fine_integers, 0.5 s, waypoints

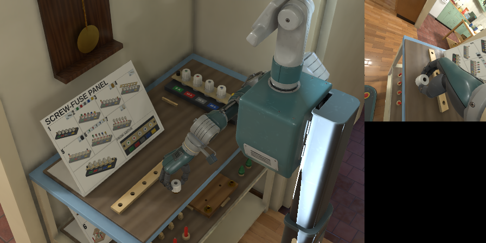R 319 111 73, 0 -1 -100, 52 85 -1, 27, tips 15 26 124, 24 68 125, 6 68 125, -10 43 56, -22 42 51. Base. Camera -354 931 1309, 46 -58 -67, -79 -62 0
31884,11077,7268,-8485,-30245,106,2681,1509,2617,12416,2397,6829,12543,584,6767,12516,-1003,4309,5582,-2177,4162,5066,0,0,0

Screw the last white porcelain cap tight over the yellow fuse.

35838,-8647,12285,189,-31400,41,1211,1701,4512,11906,2261,5857,12313,560,5818,12202,-996,4268,5581,-2139,4161,5062,8,-4,-1
